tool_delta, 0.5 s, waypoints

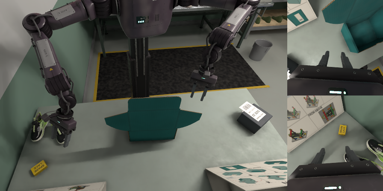R -389 721 363, -30 82 -48, -86 -3 50, 68. L 259 637 551, -16 93 -34, -90 1 44, 39. Base. Camera 839, -1 75 66, 100 1 0

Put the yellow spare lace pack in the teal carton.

R573552589493508514500 L499498501500500500500 B500500500
